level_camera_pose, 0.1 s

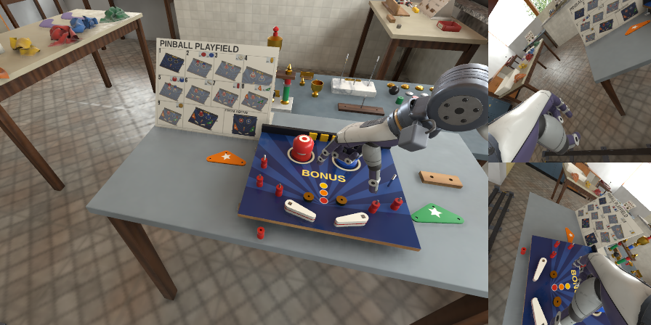R 209 361 341, 0 100 -7, -71 5 71, 71, tips 15 -12 123, 15 105 123, 6 44 75, -10 40 66, -21 39 60. L -504 322 142, 0 100 0, 12 0 -99, 18, tips 15 -24 124, 15 -70 125, 6 -44 74, -10 -40 66, -21 -39 59. Base. Head -13 44. Camera 1329, 0 70 72, 100 0 0
R552590335500600493429505571071t500500500i500500500m500500500r500500500l500500500 L374581285500600500512500401018t500500500i500500500m500500500r500500500l500500500 B500500500 E500500

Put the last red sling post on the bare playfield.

R539591333501600493418504557071l500500499 Li499500500l501500499
